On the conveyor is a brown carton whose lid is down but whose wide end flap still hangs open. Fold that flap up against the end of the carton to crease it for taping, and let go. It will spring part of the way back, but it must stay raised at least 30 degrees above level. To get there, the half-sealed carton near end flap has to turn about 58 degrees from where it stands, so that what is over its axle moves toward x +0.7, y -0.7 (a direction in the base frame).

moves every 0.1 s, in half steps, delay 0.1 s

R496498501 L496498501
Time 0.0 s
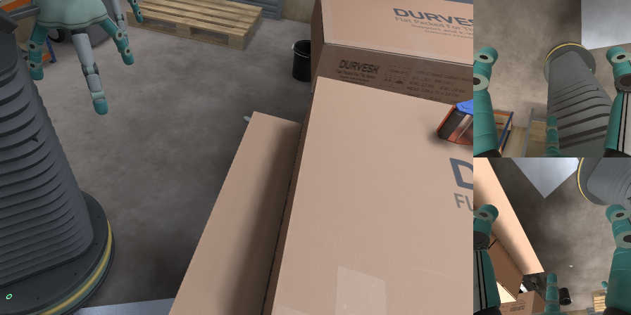C545 R447572358500600500452500588142t500418647i571541647m429541647e410522299 L429591448500600500548500413142t500582647i571459647m429459647e382535501

R499510502505498496500
R502532506512496492500
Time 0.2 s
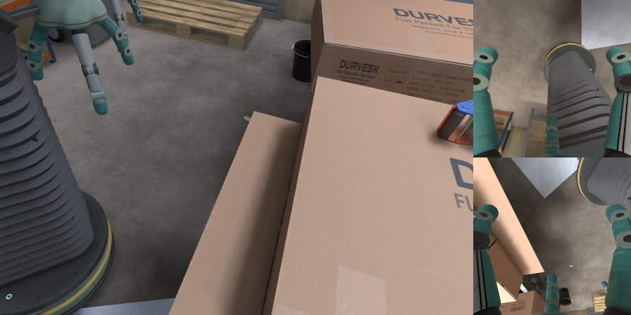C545 R447572358500600500452500587142t500418647i571541647m429541647e410522299 L429591448500600500548500412142t500582647i571459647m429459647e382535501

R507562508520494484500
R512590511529490477500
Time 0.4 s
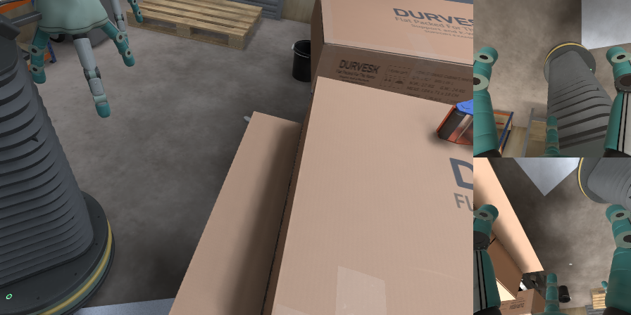C545 R448576359503600504450498587142t500418647i571541647m429541647e410526296 L429591449500600500548500412142t500582647i571459647m429459647e382535501

R515610514536488473500
R518620518539488470500
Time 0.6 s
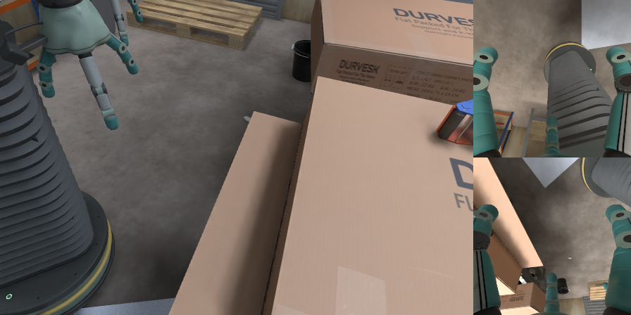C545 R449584360509599513448494585142t500418647i571541647m429541647e411537291 L429591448500600500548500412142t500582647i571459647m429459647e382535501

R516624520540488467500
R519626522540490465500e486756473
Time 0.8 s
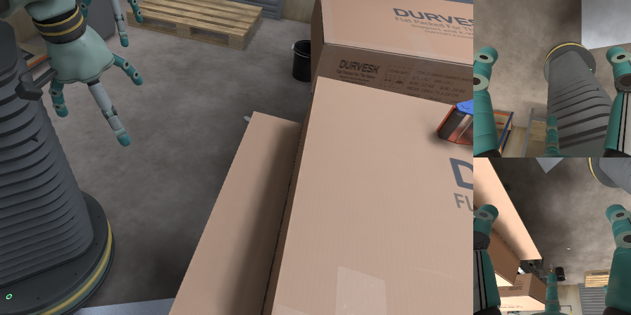C545 R452596362518595526443488582142t500418647i571541647m429541647e411552287 L429591448500600500548500412142t500582647i571459647m429459647e382535501

R519628524537490464500
R521632523537492464500
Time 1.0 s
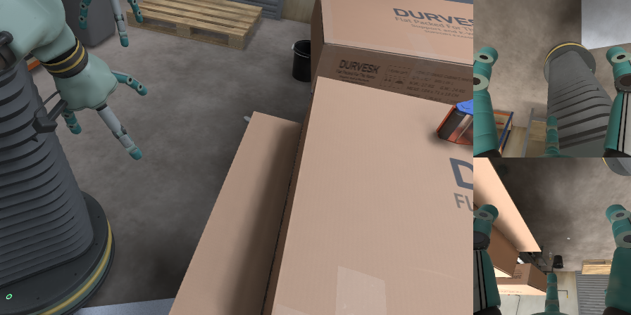C545 R453603364524591534441486579142t500418647i571541647m429541647e409573285 L429591448500600500548500412142t500582647i571459647m429459647e382535501

R521632521535496463500
R522634519534498461500
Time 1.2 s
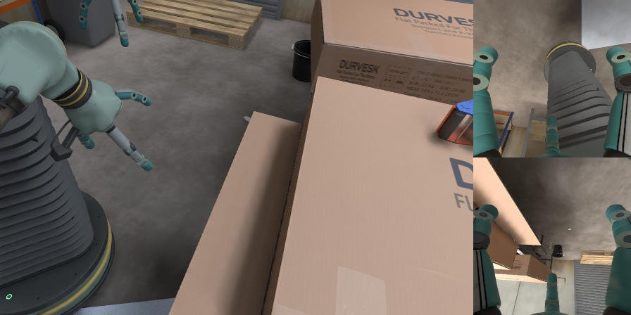C545 R455613366531585543438484576142t500418647i571541647m429541647e404592286 L429591448500600500548500413142t500582647i571459647m429459647e382535501

R524634518532500459500
R526634519531502458500
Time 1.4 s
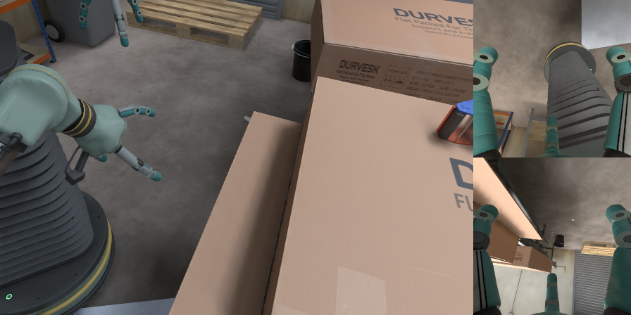C545 R458623367539577550436484575142t500418647i571541647m429541647e395607288 L429591448500600500548500412142t500582647i571459647m429459647e382535501

R529632521529506456500
R531632520527510457500
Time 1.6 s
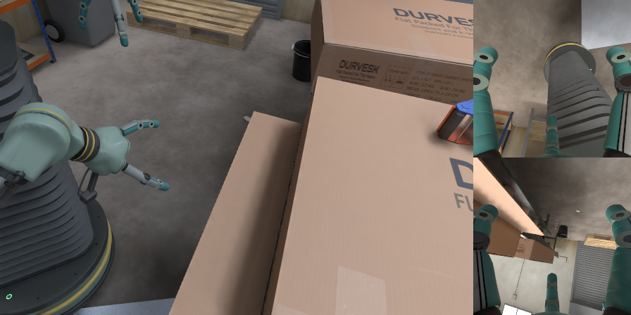C545 R460632369547568556434485574142t500418647i571541647m429541647e385621293 L429591448500600500548500412142t500582647i571459647m429459647e382535501

R533628522524514455500
R535624521522516454500
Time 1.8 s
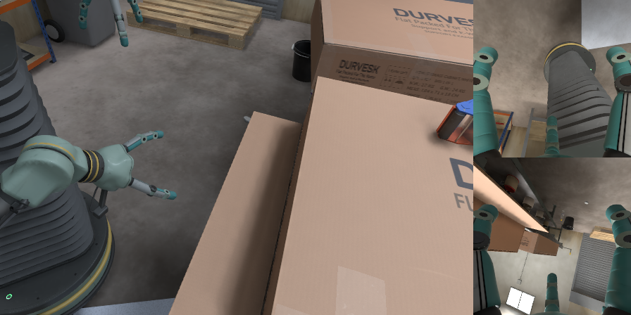C545 R463642371556558559435487575142t500418647i571541647m429541647e375632300 L429591448500600500548500412142t500582647i571459647m429459647e382535501

R535616521518522455500
R537608520514526456500
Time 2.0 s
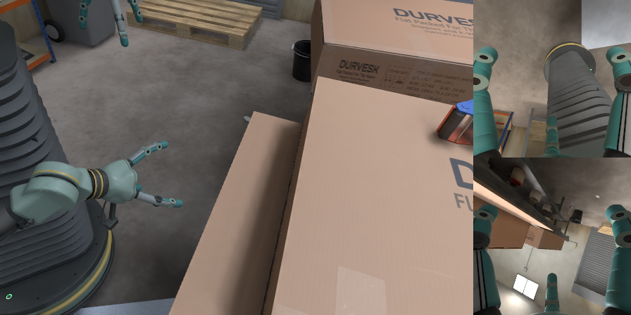C545 R466651372565548560437490577142t500418647i571541647m429541647e366641309 L429591448500600500548500412142t500582647i571459647m429459647e382535501

R535594521511528459500
R532578518508530464500
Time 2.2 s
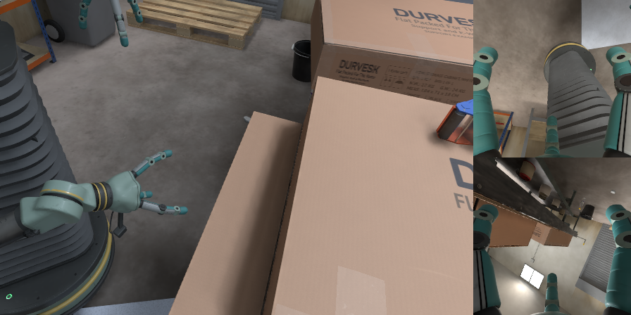C545 R470658373573538556441494581142t500418647i571541647m429541647e360647319 L429591448500600500548500412142t500582647i571459647m429459647e382535501

R527560515506528471500
R522544510503524476500
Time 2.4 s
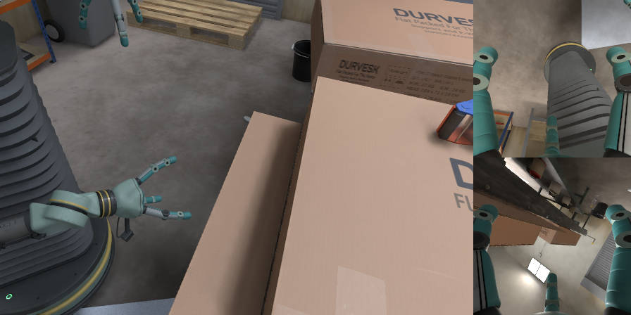C545 R472663374580531551447497585142t500418647i571541647m429541647e357650327 L429591448500600500548500412142t500582647i571459647m429459647e382535500

R513528509502518485500
hold
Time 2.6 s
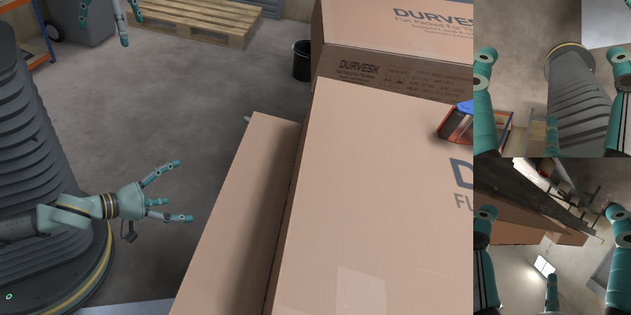C545 R474666375584526547452499587142t500418647i571541647m429541647e355652331 L429591448500600500548500412142t500582647i571459647m429459647e382535500

hold
R500500500499502498500
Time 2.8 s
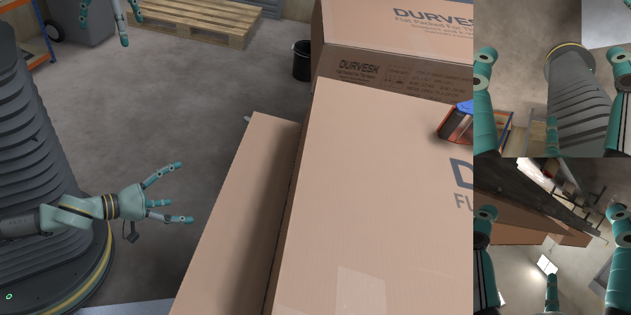C545 R474667375586525545453500589142t500418647i571541647m429541647e355653334 L429591448500600500548500413142t500582647i571459647m429459647e382535500

hold
hold
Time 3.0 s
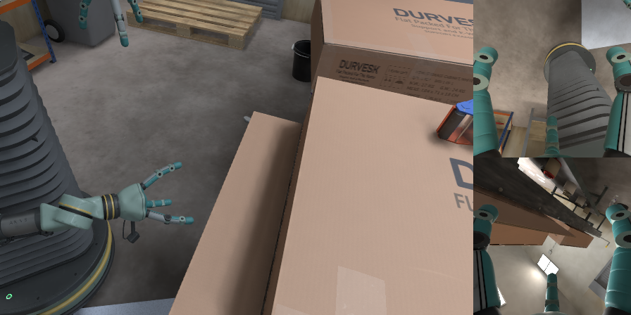C545 R475667375586525545454500589142t500418647i571541647m429541647e355653334 L429591448500600500548500413142t500582647i571459647m429459647e382535500

R502498499
R525504493e533496484
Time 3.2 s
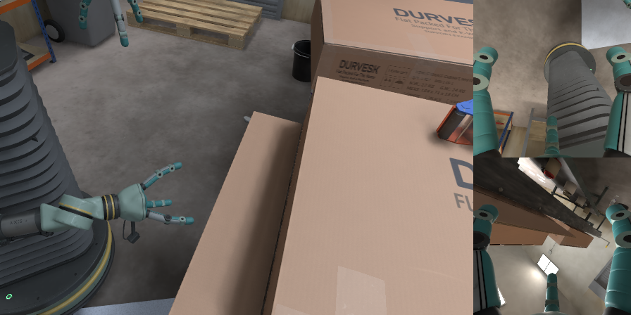C545 R475667375586525545454500589142t500418647i571541647m429541647e355653334 L429591448500600500548500412142t500582647i571459647m429459647e382535500

R552510487
R579512479
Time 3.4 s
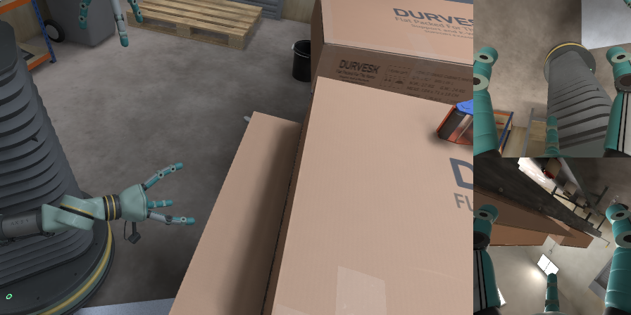C545 R477668374586525545454500589142t500418647i571541647m429541647e358652332 L429591448500600500548500412142t500582647i571459647m429459647e382535500

R590508474
R584490475
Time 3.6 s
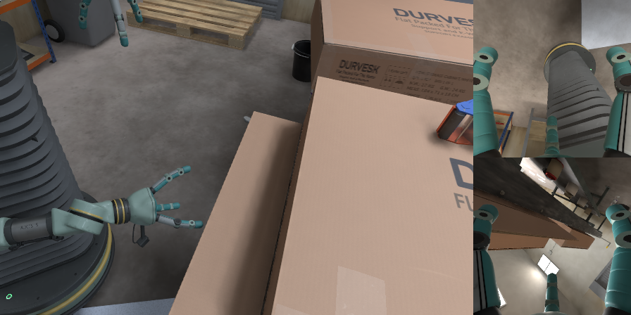C545 R484669373586524545454500589142t500418647i571541647m429541647e365652330 L429591448500600500548500412142t500582647i571459647m429459647e382535500

R569466480
R546432487
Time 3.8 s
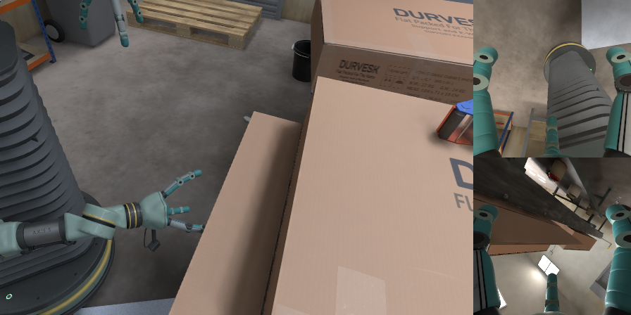C545 R490668371586525545453500589142t500418647i571541647m429541647e371651329 L429591448500600500548500412142t500582647i571459647m429459647e382535500

R531400491
R525380493e540492501
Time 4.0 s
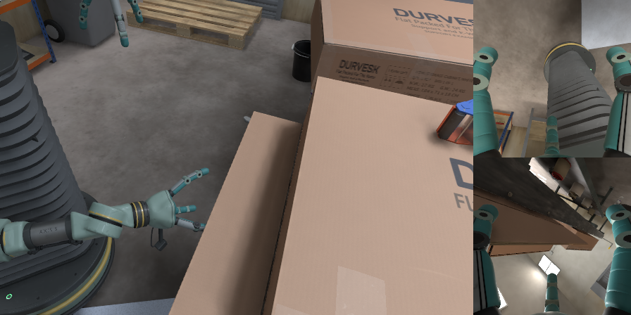C545 R493663370586525545453500588142t500418647i571541647m429541647e373650329 L429591448500600500548500412142t500582647i571459647m429459647e382535501

R533370490
R546372487
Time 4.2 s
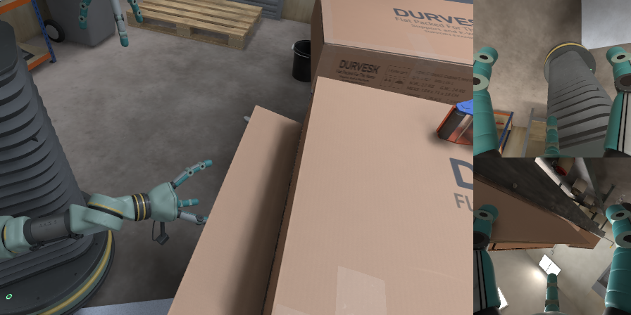C545 R495653370586525545454500589142t500418647i571541647m429541647e376650329 L429591448500600500548500412142t500582647i571459647m429459647e382535501

R560380483
R571392479
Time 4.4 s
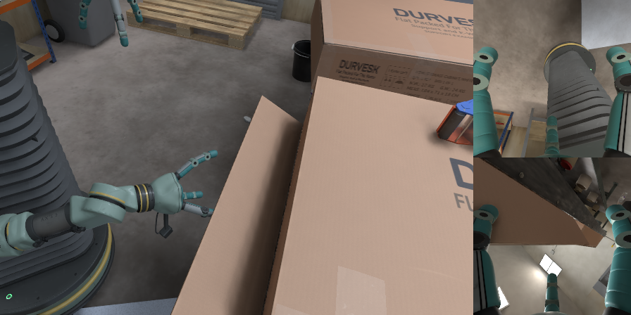C545 R499644368586525545454499589142t500419647i571541647m429541647e382648328 L429591448500600500548500412142t500582647i571459647m429459647e382535501

R581406476
R584422475
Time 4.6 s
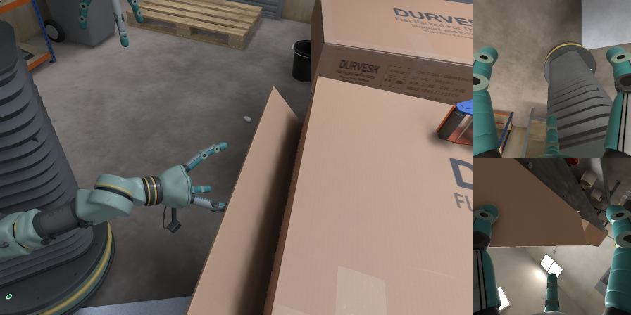C545 R505637367586525545454499589142t500419647i571541647m429541647e389645327 L429591448500600500548500412142t500582647i571459647m429459647e382535501

R584438475
R579454477t500498499
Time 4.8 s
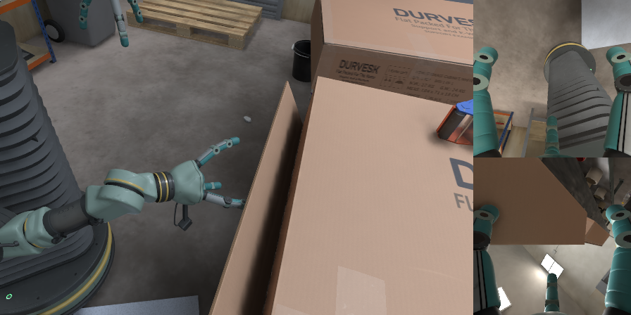C545 R512632365586525545454499589142t500419647i571541647m429541647e396642326 L429591448500600500548500412142t500582647i571459647m429459647e382535501

R569468480
R558478483
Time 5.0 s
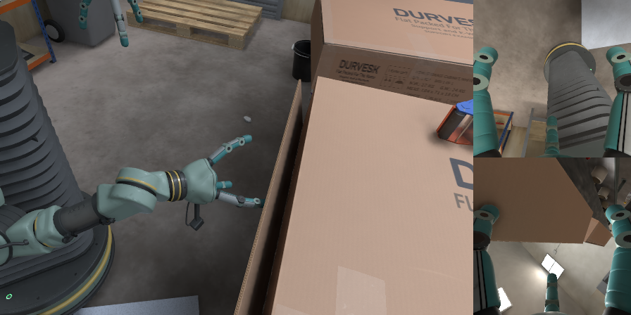C545 R517630363586525545454499589142t500419647i571541647m429541647e401639325 L429591448500600500548500412142t500582647i571459647m429459647e382535501

R544486487
R529490492t500497499
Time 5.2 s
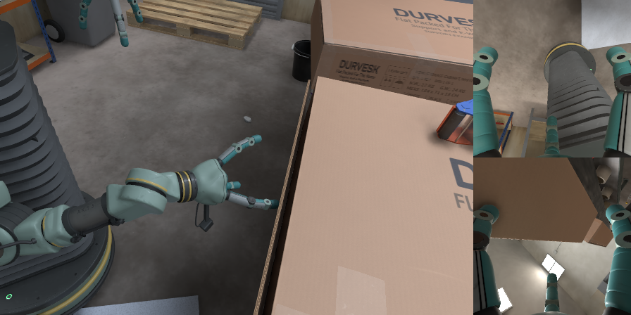C545 R522629362586525545454500589142t500419647i571541647m429541647e405637325 L429591448500600500548500412142t500582647i571459647m429459647e382535501

hold
hold
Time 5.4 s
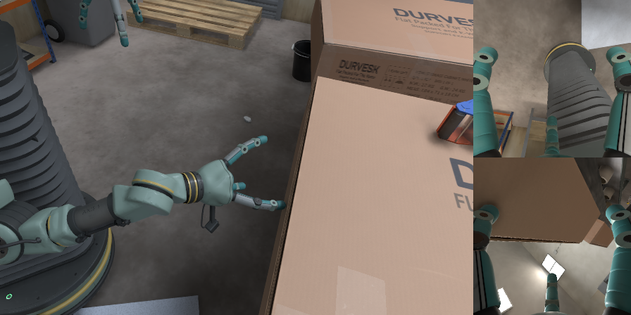C545 R523629362586525545454500589142t500420647i571541647m429541647e406636325 L429591448500600500548500412142t500582647i571459647m429459647e382535501

Rt500496499
hold
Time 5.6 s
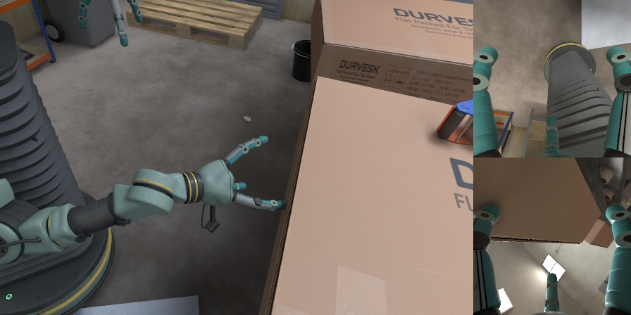C545 R523628361586525544455499589142t500420647i571541647m429541647e406636326 L429591448500600500548500412142t500582647i571459647m429459647e382535501

Rt500495498
R499496502t500494498
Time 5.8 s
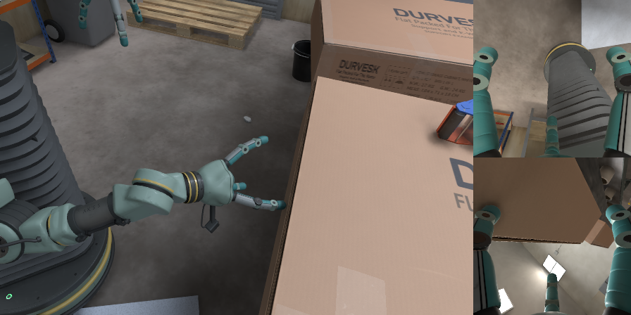C545 R523628362586525544455499589142t500420647i571541647m429541647e406636326 L429591448500600500548500412142t500582647i571459647m429459647e382535500

R483498507
R462502511t500493498
R433512520t500494498e449526490
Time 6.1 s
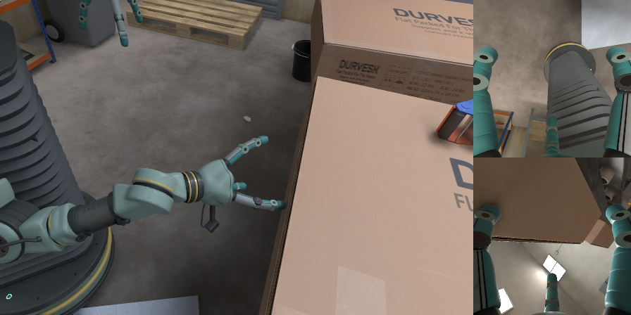C545 R523628362586525544455500589142t500417647i571541647m429541647e405637326 L429591448500600500548500413142t500582647i571459647m429459647e382535500

R410526526
R400540529t500501500
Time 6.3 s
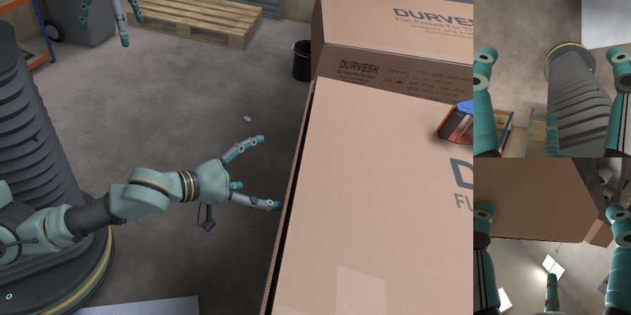C545 R518630363586525545454500589142t500414645i571541647m429541647e400639325 L430591448500600500548500412142t500582647i571459647m429459647e382535501

R396550528t500504501
R388550531
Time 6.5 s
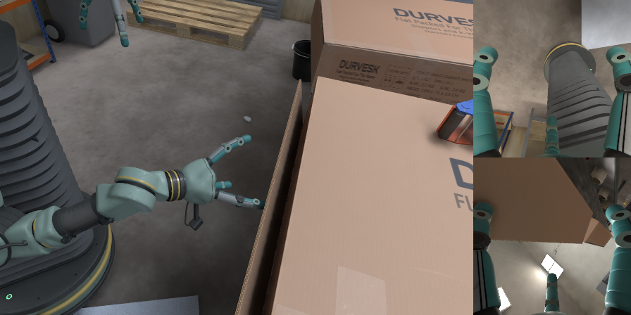C545 R510633365586525545454500589142t500414646i571541647m429541647e393643325 L429591448500600500548500412142t500582647i571459647m429459647e382535501

R375544534
R363532538
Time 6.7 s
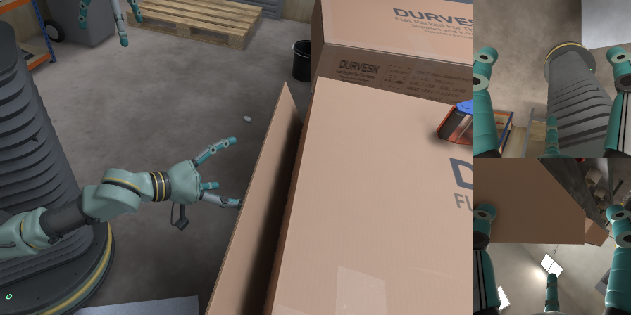C545 R503637367586525545454500589142t500417646i571541647m429541647e385647327 L429591448500600500548500412142t500582647i571459647m429459647e382535501

R359520539
R367508537
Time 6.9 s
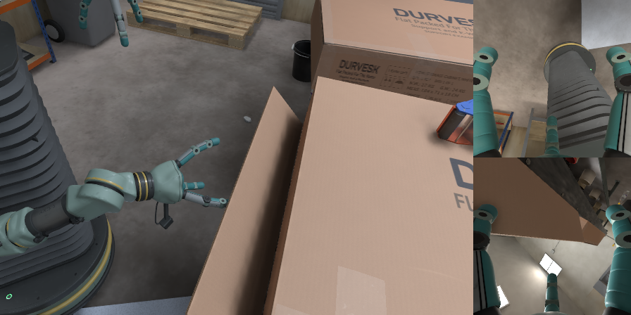C545 R492640370586525545454500589142t500418646i571541647m429541647e375650329 L429591448500600500548500412142t500582647i571459647m429459647e382535501

R382502532
R417498522
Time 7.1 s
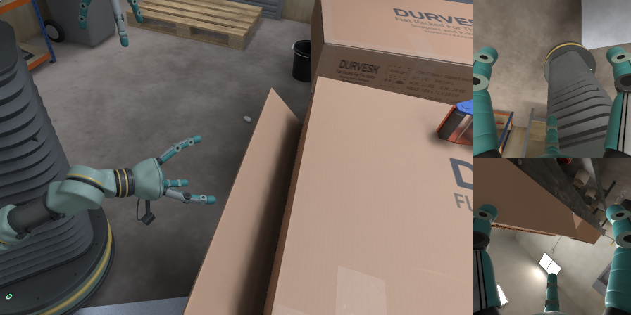C545 R482641373586525545454500589142t500418646i571541647m429541647e366652331 L429591448500600500548500412142t500582647i571459647m429459647e382535501

Re461502503
hold
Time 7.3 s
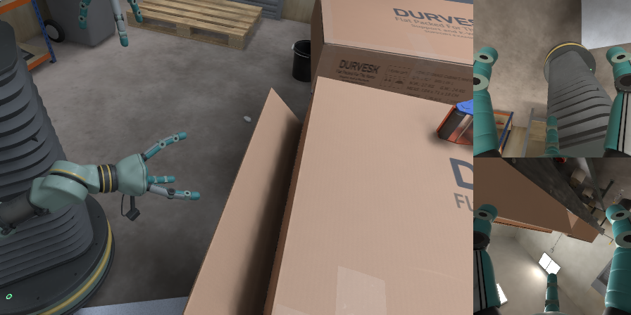C545 R476641375586525545454500589142t500418646i571541647m429541647e361652332 L429591448500600500548500412142t500582647i571459647m429459647e382535500

hold
hold
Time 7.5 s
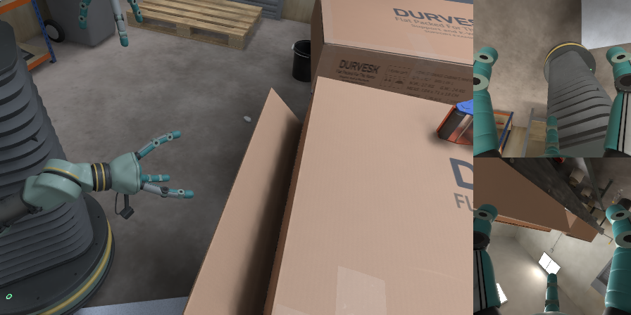C545 R475641375586525545454500589142t500418646i571541647m429541647e361652331 L429591448500600500548500412142t500582647i571459647m429459647e382535500

hold
hold
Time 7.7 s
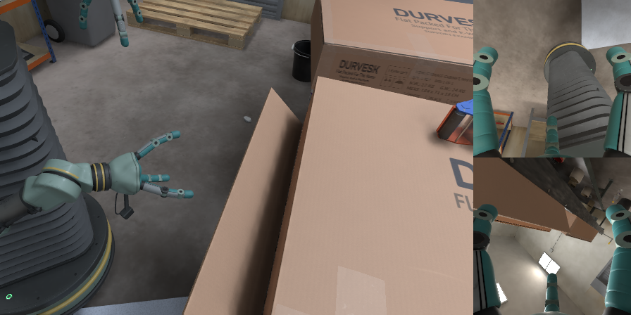C545 R475641375586525545454500589142t500418646i571541647m429541647e361652331 L429591448500600500548500412142t500582647i571459647m429459647e382535500

hold
R496496501
R494494502
hold
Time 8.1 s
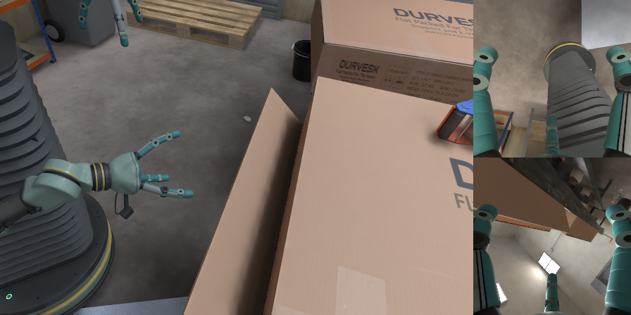C545 R474641375586525545454500589142t500418646i571541647m429541647e361652331 L429591448500600500548500412142t500582647i571459647m429459647e382535500

hold
hold
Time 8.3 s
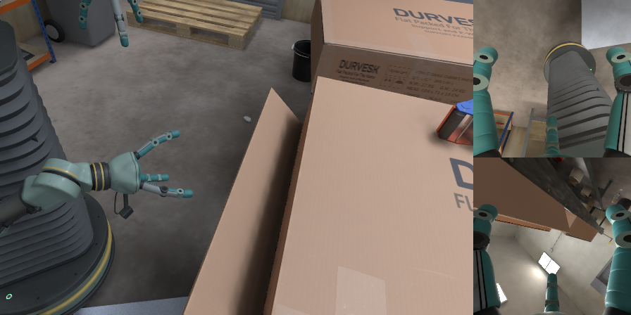C545 R474640375586525545454500589142t500418646i571541647m429541647e361652331 L429591448500600500548500412142t500582647i571459647m429459647e382535500

hold
hold
